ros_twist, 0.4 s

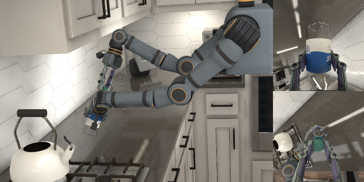R 669 -69 234, 31 32 -90, -41 -81 -43, 34. L 716 -33 105, 46 -71 -54, 88 28 39, 61. Camera 90 1671 678, 23 -94 -25, -97 -22 -8

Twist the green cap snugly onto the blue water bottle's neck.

right_twist: {linear: {x: 0.011, y: 0.009, z: -0.020}, angular: {x: 0.00, y: 0.00, z: 0.00}}
right_gripper: {position: 0.020}
left_twist: {linear: {x: 0.000, y: 0.000, z: 0.000}, angular: {x: 0.00, y: 0.00, z: 0.00}}
left_gripper: {position: 0.051}
